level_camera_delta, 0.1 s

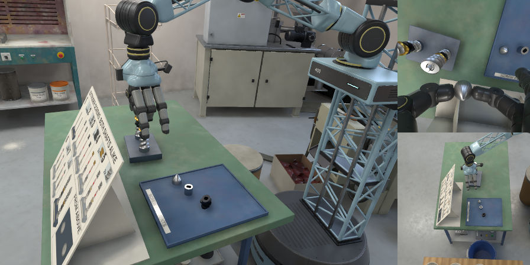R -150 349 758, 1 100 0, 56 0 -83, 25, tips 0 -26 158, 30 95 176, 0 22 160, -30 95 176. Camera 532, 3 46 89, 100 -6 0

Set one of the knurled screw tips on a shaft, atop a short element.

R484491520500482500485t500503499i500501499m500493497r500501499
